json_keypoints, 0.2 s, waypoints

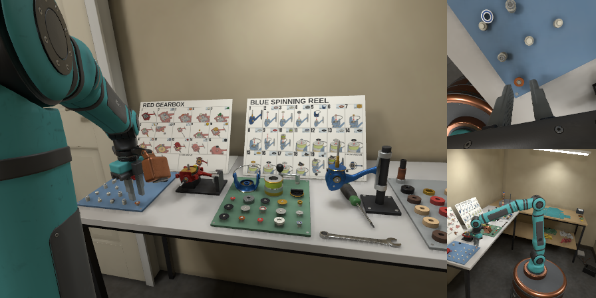R 603 300 40, 0 0 -100, 97 -26 1, 25. Base. Camera -18 -216 430, 89 31 -33, 31 -95 -7
{"arm": {"points": [602.9, 300.7, 159.6, 581.5, 306.1, 39.4, 625.3, 294.4, 39.7]}, "base": [0.0, 0.0, 0.000]}

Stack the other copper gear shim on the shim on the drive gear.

{"arm": {"points": [600.5, 302.2, 152.0, 578.7, 309.1, 32.0, 621.9, 295.2, 32.0]}}
